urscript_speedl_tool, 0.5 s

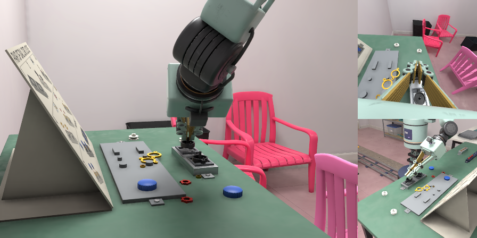R 27 225 939, -6 59 81, 100 0 7, 4. Camera 293, 0 21 98, 100 -2 0

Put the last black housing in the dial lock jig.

speedl(in_tool([-0.016, 0.000, 0.009, 0.03, -0.01, 0.01]), a=5)
rq_move(255)
